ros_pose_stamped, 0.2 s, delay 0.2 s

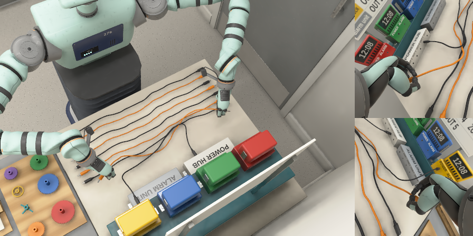R 502 -182 82, -2 -1 -100, 88 47 -3, 0, tips 15 31 90, 16 44 92, 6 37 58. L 490 292 81, -2 1 -100, -91 42 2, 0, tips 13 -32 90, 17 -45 92, 6 -37 58. Base. Camera 865 -222 1290, -32 27 -91, 51 86 8
right_pose: {position: {x: 0.5021, y: -0.1819, z: 0.0817}, orientation: {x: -0.517, y: -0.856, z: 0.011, w: 0.007}}
right_gripper: {position: 0.0000}
right_thumb: {thumb_x: 0.0146, thumb_y: 0.0312, thumb_z: 0.0901}
right_index: {index_x: 0.0157, index_y: 0.0444, index_z: 0.0919}
right_middle: {middle_x: 0.0058, middle_y: 0.0371, middle_z: 0.0581}
left_pose: {position: {x: 0.4897, y: 0.2916, z: 0.0810}, orientation: {x: 0.537, y: -0.844, z: -0.008, w: 0.007}}
left_gripper: {position: 0.0000}
left_thumb: {thumb_x: 0.0133, thumb_y: -0.0323, thumb_z: 0.0899}
left_index: {index_x: 0.0171, index_y: -0.0447, index_z: 0.0919}
left_middle: {middle_x: 0.0058, middle_y: -0.0367, middle_z: 0.0582}
base: {forward: 0.0000, left: 0.0000, turn_left: 0.000}

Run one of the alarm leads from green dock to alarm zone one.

right_pose: {position: {x: 0.4971, y: -0.1604, z: 0.1259}, orientation: {x: -0.325, y: -0.946, z: 0.005, w: 0.005}}
right_gripper: {position: 0.0006}
right_thumb: {thumb_x: 0.0156, thumb_y: 0.0422, thumb_z: 0.0841}
right_index: {index_x: 0.0181, index_y: 0.0330, index_z: 0.0839}
right_middle: {middle_x: 0.0057, middle_y: 0.0370, middle_z: 0.0578}
left_pose: {position: {x: 0.4869, y: 0.2620, z: 0.1257}, orientation: {x: 0.348, y: -0.938, z: -0.004, w: 0.006}}
left_thumb: {thumb_x: 0.0165, thumb_y: -0.0442, thumb_z: 0.0841}
left_index: {index_x: 0.0186, index_y: -0.0328, index_z: 0.0844}
left_middle: {middle_x: 0.0058, middle_y: -0.0367, middle_z: 0.0567}
